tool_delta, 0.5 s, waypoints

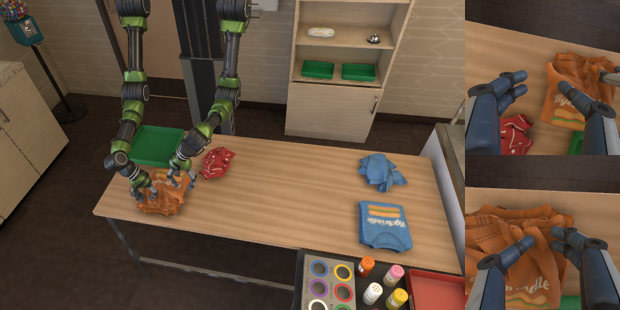R -445 1111 801, -2 100 -6, -100 -1 8, 22, tips 0 -20 145, 12 19 146, -12 19 146. L -267 1023 798, -5 97 -23, -99 -3 12, 43, tips 0 31 146, 12 -30 147, -12 -29 147. Base. Camera 1190, -4 73 68, 100 6 0

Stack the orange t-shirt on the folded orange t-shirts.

R500498514500499500501t500499500i500500500m500500500 L500500500500500500501t500500500i500500500m500500500 B500500500
